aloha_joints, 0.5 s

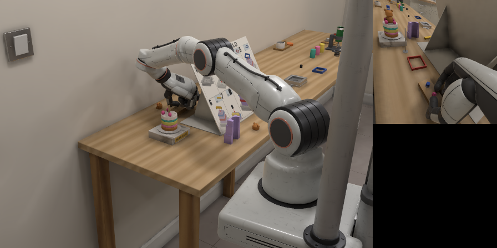R joints 28 70 42 -70 91 111, 668 -509 14, 19 -28 -94, -82 -57 0, 6, tips 24 47 154, 25 87 157, 9 62 105, -14 57 94, -30 55 84. Torso joints 494. Base. Camera -162 971 744, 43 -79 -43, -88 -48 0
[0.485, 1.217, 0.733, -1.214, 1.580, 1.938, 0.04, 0.024, 0.047, 0.154, 0.025, 0.087, 0.157, 0.009, 0.062, 0.105, -0.014, 0.057, 0.094, -0.030, 0.055, 0.084, 0.494, 0.000, 0.000, 0.000]

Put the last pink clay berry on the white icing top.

[0.485, 1.207, 0.744, -1.214, 1.580, 1.939, 0.01, 0.024, 0.052, 0.155, 0.026, 0.082, 0.157, 0.009, 0.062, 0.105, -0.014, 0.057, 0.093, -0.030, 0.055, 0.085, 0.494, 0.000, 0.000, 0.000]
